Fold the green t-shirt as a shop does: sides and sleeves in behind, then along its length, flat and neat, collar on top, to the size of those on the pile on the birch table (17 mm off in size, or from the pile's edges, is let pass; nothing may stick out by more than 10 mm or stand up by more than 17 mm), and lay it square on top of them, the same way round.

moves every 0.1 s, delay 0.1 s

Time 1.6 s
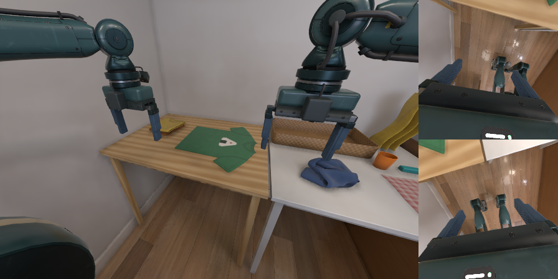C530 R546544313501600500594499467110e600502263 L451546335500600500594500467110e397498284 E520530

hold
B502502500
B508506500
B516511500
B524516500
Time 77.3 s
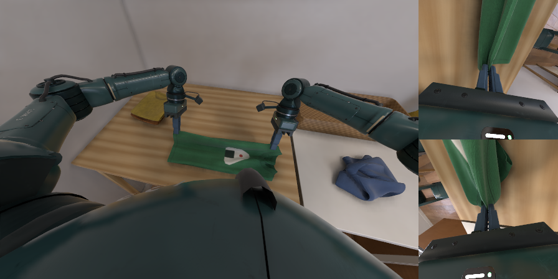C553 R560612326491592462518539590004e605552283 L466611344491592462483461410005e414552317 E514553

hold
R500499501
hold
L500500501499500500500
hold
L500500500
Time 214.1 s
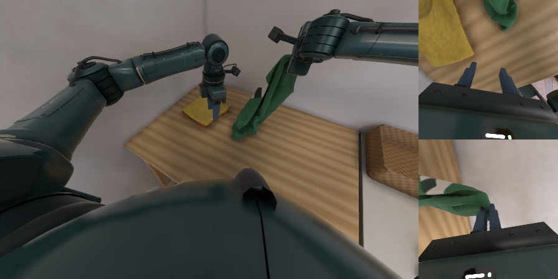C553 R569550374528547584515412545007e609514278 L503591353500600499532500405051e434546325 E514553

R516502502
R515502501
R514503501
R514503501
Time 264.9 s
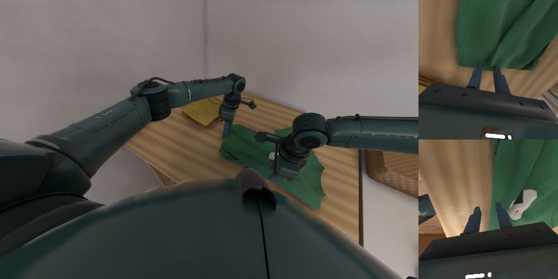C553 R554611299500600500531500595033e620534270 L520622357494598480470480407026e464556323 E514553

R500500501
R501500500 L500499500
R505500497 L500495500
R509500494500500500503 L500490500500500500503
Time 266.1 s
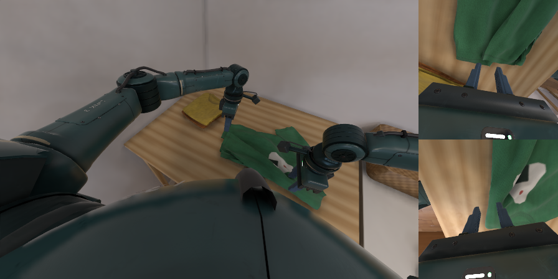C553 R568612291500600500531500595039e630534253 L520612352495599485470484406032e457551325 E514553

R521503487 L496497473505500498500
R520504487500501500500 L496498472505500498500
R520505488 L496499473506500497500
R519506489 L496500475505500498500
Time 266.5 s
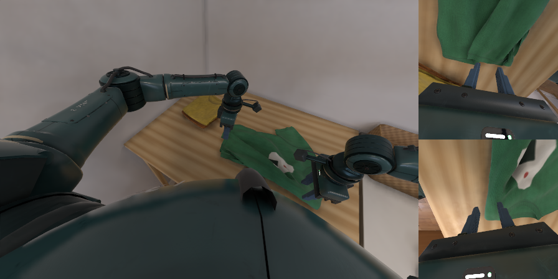C553 R578613286500600500531500595039e634536240 L518611341498600495469494405036e447551325 E514553

R516509490 L497502480503500499500
R515512492 L498505483500500500503
R513513493 L498508486
R511513494 L498509488e499501500
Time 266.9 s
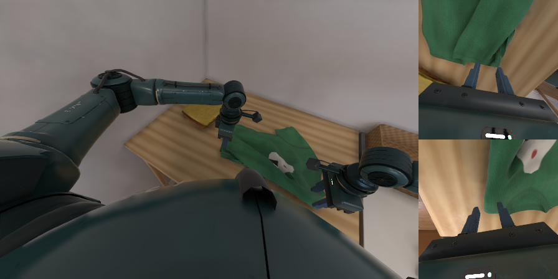C553 R585617281500600500531500595039e636537231 L517612332500600500469500405036e442552325 E514553

R509511495e500499494 L498508490e499500500
R507509496 L499506492e498503499
R504505498 L499504495
hold
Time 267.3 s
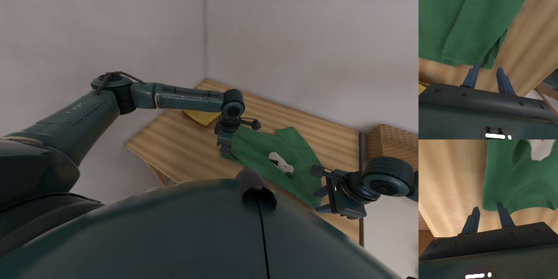C553 R590622279500600500531500595039e636537227 L516616327500600500469499405039e442553325 E514553

hold
R500502500 L500504500
R499504500 L500508499
R499505500 L499511499
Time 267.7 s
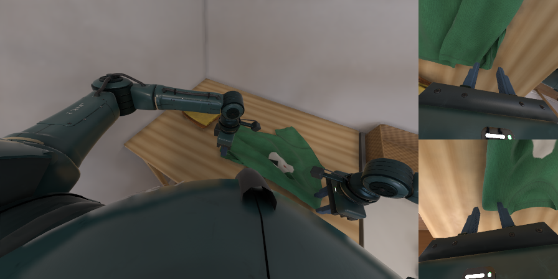C553 R590623279500600500531500595039e636538227 L516617327500600500469499405039e441554325 E514553

R499506501 L499513499501500500500
R499507501 L499514499
R499507500 L499514498
R500506500 L499512498
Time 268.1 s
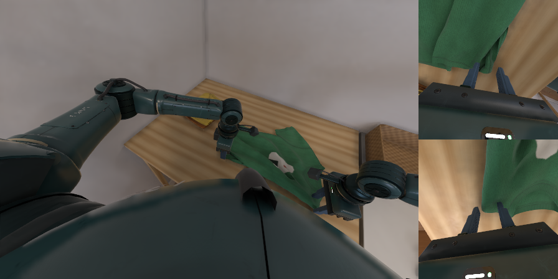C553 R589625279500600500531500595039e636538229 L516622327500600500469500405039e442557324 E514553

R500505500 L500509499500501499500
L500505500
L499502500500500500500
hold
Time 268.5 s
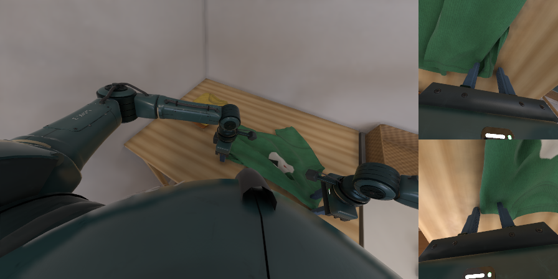C553 R589627279500600500531500595039e636539230 L516626326500600500468500405039e441559323 E514553

hold
L500500500500500500494
hold
hold
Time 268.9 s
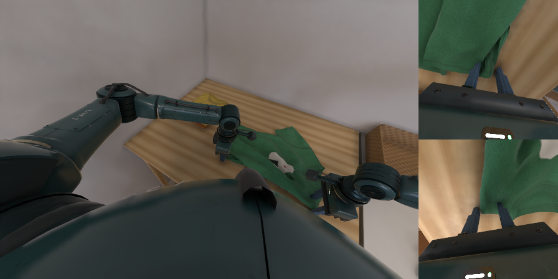C553 R589627279500600500531500595039e636539230 L515626326500600500469500405033e441559323 E514553

hold
L500500500500500500494
hold
L500500500500500500493
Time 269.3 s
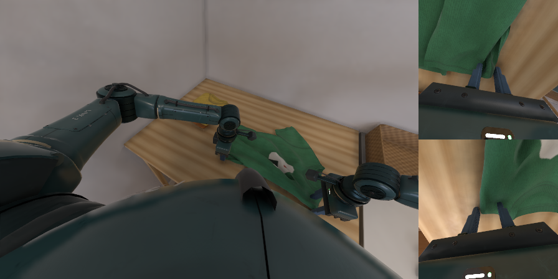C553 R589627279500600500531500595039e636539230 L515626326500600500469500405027e441559323 E514553

hold
hold
hold
L500500500500500500495
hold
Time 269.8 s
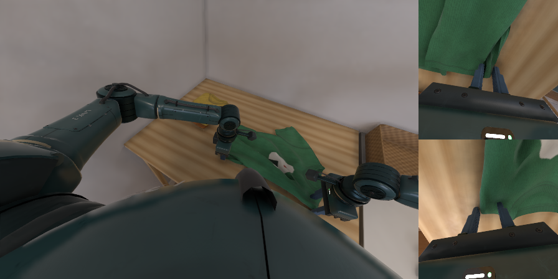C553 R589627279500600500531500595039e636539230 L515626326500600500469500405020e441559323 E514553

hold
hold
L500500500500500500495
hold
hold
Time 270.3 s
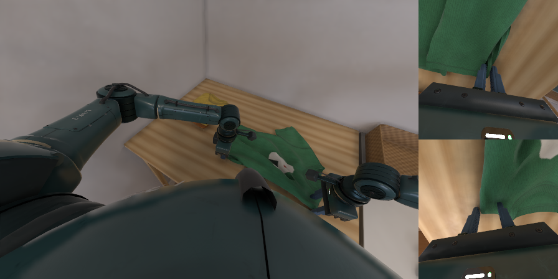C553 R589627279500600500531500595039e636539230 L515626326500600500469500405010e441559323 E514553

hold
L500500500500500500497
hold
L500500500500500500504
hold
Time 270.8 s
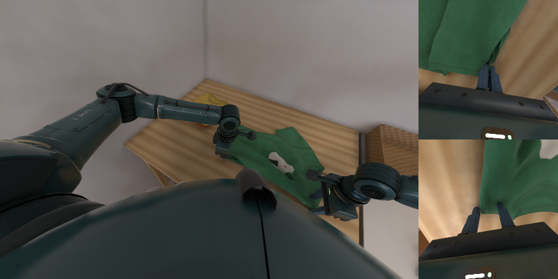C553 R589627279500600500531500595039e636539230 L515626326500600500469500405004e441559323 E514553

L500500500500500500495
hold
hold
hold
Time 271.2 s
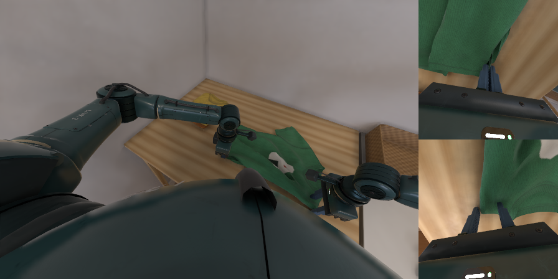C553 R589627279500600500531500595039e636539230 L515626326500600500469500405003e441559323 E514553

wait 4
R500501500
R500502500
R500502500
R500502500
hold
R500503499
hold
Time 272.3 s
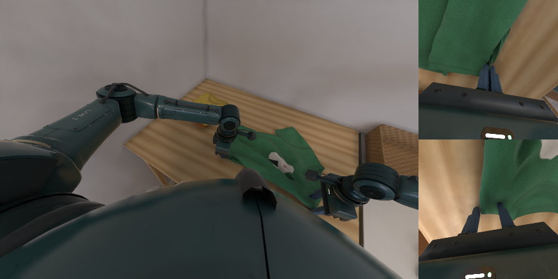C553 R589628279500600500531500595039e636539230 L515626326500600500469501405003e441559323 E514553

hold
R500502500
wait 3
R500503499499499500497
hold
R500502500499500500493
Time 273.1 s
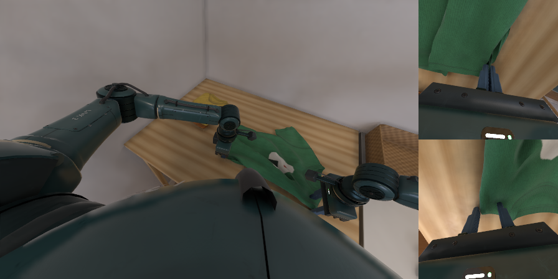C553 R589628279500600501531499595036e636539230 L515626326500600500469500405003e441559323 E514553

R500502499
R500503498
hold
R500503499499500500495
hold
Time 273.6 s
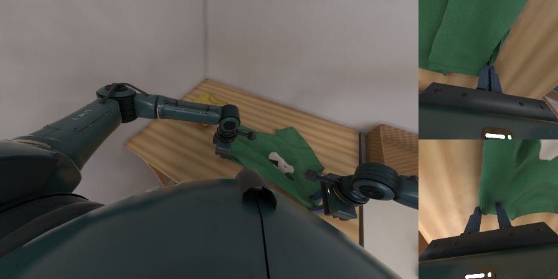C553 R589628279500600501531499595028e636539230 L515626326500600500469500405003e441559323 E514553

R500503498
hold
R500503498499500500496
hold
hold
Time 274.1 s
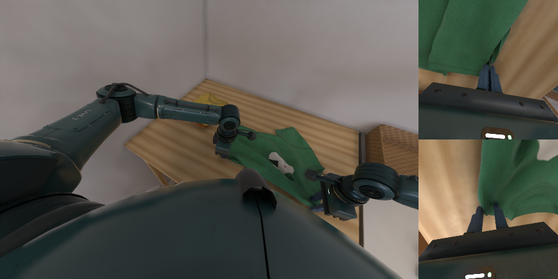C553 R589628280500600501531499595024e636539230 L515626326500600500469500405003e441559323 E514553

hold
R500503498499500500495
hold
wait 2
R500503498499500500496
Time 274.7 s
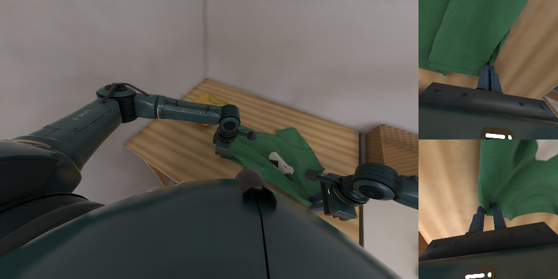C553 R589628280500600501531499595019e636539230 L515626326500600500469500405003e441559323 E514553

hold
hold
hold
R500503498499500500495
hold
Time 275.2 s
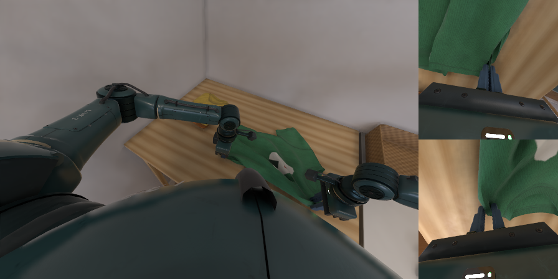C553 R589628280500600501531499595012e636539230 L515626326500600500469500405003e441559323 E514553

hold
hold
R500503498499500500497
R500503498499500500497
hold
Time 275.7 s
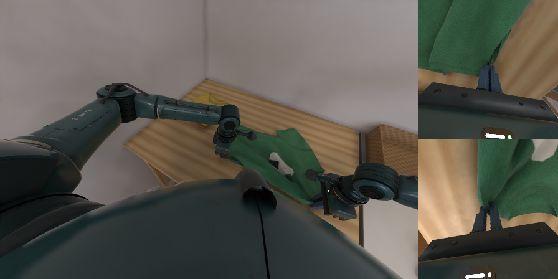C553 R589628280500600501531499595009e636539230 L515626326500600500469500405003e441559323 E514553

hold
R500503498499500500497
R500503498499500500497
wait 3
R500503498499500500490
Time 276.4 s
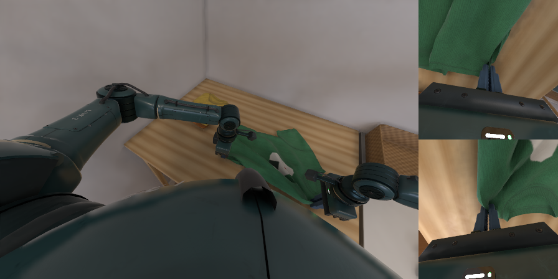C553 R589628280500600501531499595005e636539230 L515626326500600500469500405003e441559323 E514553

hold
hold
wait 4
R501499502500500500500 L500495501501500500500
R503494505501500499500 L499490503502500499500
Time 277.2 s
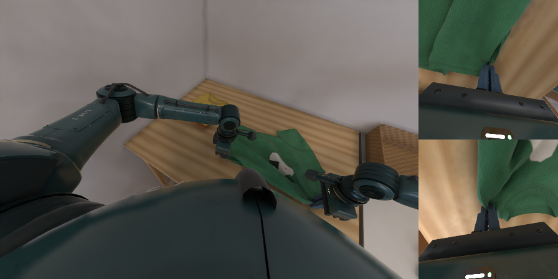C553 R589628279500600500531499595004e636539230 L515626326500600501469501405003e441559323 E514553

R504491508503500499500 L498487504502500499500
R504488510503500499500 L498486505503500499500
R504486511503500499500 L499484505504500499500
R505484512504500499500 L498482506504500499500
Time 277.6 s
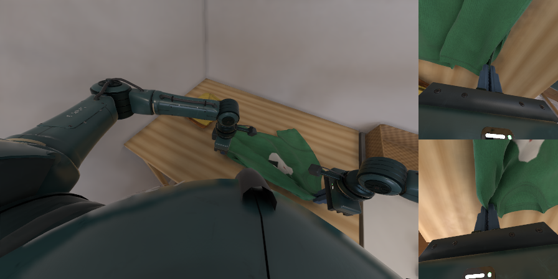C553 R591623283501600504531496595004e636538229 L515620328502600505469505405003e439556324 E514553

R505483513504500499500 L498480507504500499500
R505482515504500498500 L498479508504499499500
R506480517505500498500 L498478509504499499500
R506479517505500498500 L498476511505500498500e495485502
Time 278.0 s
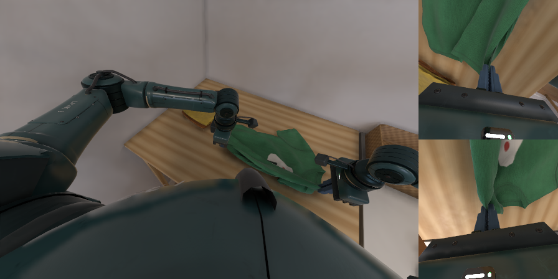C553 R593615289504599510531489595004e636536228 L514611331503599511469512405003e437552325 E514553

R507478518506500498500 L499474511505500498500e494484502
R508477520506500498500 L500474511505500498500e496483502
R508476521507500498500 L500473513507500498500e495486501
R508475522507500497500 L500471514508500498500e496486501
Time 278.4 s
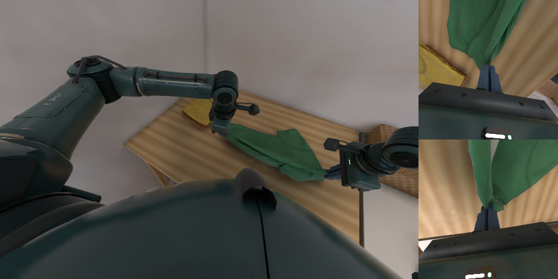C553 R596605298506598519530480593004e636534228 L513599336506598519470520407003e435545325 E514553

R509473524508500497500e500493503 L500470516508500497500e495483501
R509472525509500497500e500491503 L502469518509500497500e496485501
R509472526510500497500 L503468519510500497500e497486500
R509473526510500496500 L503469520510500497500e499487500
